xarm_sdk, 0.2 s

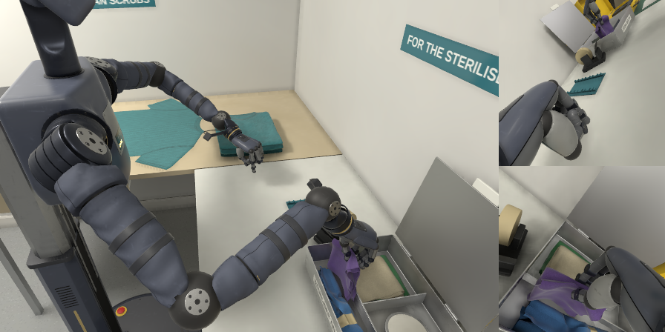R 632 -332 968, 0 0 -100, 99 -12 1, 1, tips 15 35 126, 22 51 126, 4 50 127, -13 47 122, -28 50 110. L 529 165 922, 21 -32 -93, -50 78 -38, 0, tips 22 -44 80, 18 -48 125, 6 -44 74, -10 -40 66, -22 -39 60. Base. Camera 236 -794 1611, 23 80 -56, 96 -28 -1
right.set_servo_cartesian([632.2, -332.2, 968.5, 179.7, 0.2, 83.0])
right.set_gripper_position(5)
right.move_thumb(14.8, 34.9, 126.0)
right.move_index(21.9, 51.1, 125.9)
right.move_middle(4.2, 49.8, 126.6)
right.move_ring(-12.7, 47.5, 121.9)
right.move_little(-28.0, 49.5, 109.5)
left.set_servo_cartesian([529.2, 164.9, 922.1, -157.8, 0.0, -147.0])
left.set_gripper_position(0)
left.move_thumb(21.6, -44.1, 80.3)
left.move_index(17.5, -47.8, 124.5)
left.move_middle(5.9, -43.6, 74.3)
left.move_ring(-10.3, -40.4, 66.1)
left.move_little(-22.1, -38.7, 59.9)
base.move(0.0, 0.0, 0.0)

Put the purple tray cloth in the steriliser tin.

right.set_servo_cartesian([640.6, -332.6, 961.9, 180.7, 0.2, 83.0])
right.set_gripper_position(0)
right.move_thumb(15.6, 50.3, 121.9)
right.move_index(20.8, 45.0, 123.3)
right.move_middle(3.7, 44.3, 124.0)
right.move_ring(-12.7, 47.3, 121.8)
right.move_little(-27.9, 50.4, 109.5)
left.set_servo_cartesian([529.3, 165.0, 921.9, -157.8, 0.0, -147.0])
left.move_thumb(21.6, -44.1, 80.4)
left.move_index(17.5, -47.8, 124.9)
left.move_middle(6.0, -43.6, 74.3)
left.move_ring(-10.3, -40.4, 66.0)
left.move_little(-21.6, -38.7, 60.3)
